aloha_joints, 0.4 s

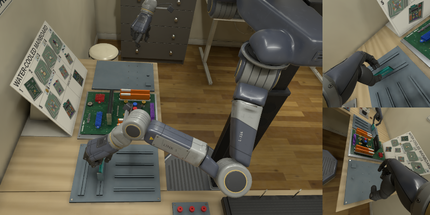R joints 90 90 -101 106 118 -55 -57, 384 -305 162, 0 0 -100, 50 87 0, 32, tips 15 15 109, 16 80 109, 6 44 74, -10 40 66, -21 39 60. L joints 68 46 -81 98 33 -67 23, 522 278 76, 0 0 -100, -100 0 0, 22, tips 15 -29 124, 23 -65 126, 6 -65 126, -10 -40 66, -22 -39 59. Torso joints 609. Base. Camera 424 746 825, -12 -69 -72, -99 6 10
[1.185, 0.799, -1.418, 1.707, 0.569, -1.172, 0.398, 0.22, 0.015, -0.029, 0.124, 0.023, -0.065, 0.126, 0.006, -0.065, 0.126, -0.010, -0.040, 0.066, -0.022, -0.039, 0.059, 1.572, 1.573, -1.769, 1.843, 2.059, -0.957, -0.995, 0.33, 0.015, 0.015, 0.109, 0.016, 0.080, 0.109, 0.006, 0.044, 0.074, -0.010, 0.040, 0.066, -0.021, 0.039, 0.060, 0.609, 0.000, 0.000, 0.000]

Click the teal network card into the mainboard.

[1.194, 0.762, -1.441, 1.670, 0.536, -1.126, 0.386, 0.23, 0.015, -0.029, 0.124, 0.023, -0.066, 0.126, 0.006, -0.066, 0.126, -0.010, -0.040, 0.066, -0.021, -0.039, 0.060, 1.572, 1.573, -1.769, 1.843, 2.059, -0.957, -0.995, 0.33, 0.015, 0.015, 0.109, 0.016, 0.080, 0.109, 0.006, 0.044, 0.074, -0.010, 0.040, 0.066, -0.021, 0.039, 0.060, 0.609, 0.000, 0.000, 0.000]
